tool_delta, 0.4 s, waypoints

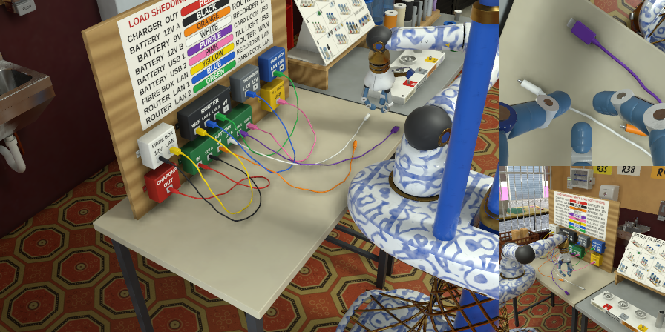R 349 863 1435, 11 98 18, -55 21 -81, 22, tips 0 -19 147, 16 10 147, -17 9 147. Base. Camera 975, -5 60 80, 100 8 0

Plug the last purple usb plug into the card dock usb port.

R524473551494503515501t500500500i500500500m500500500 B500500500
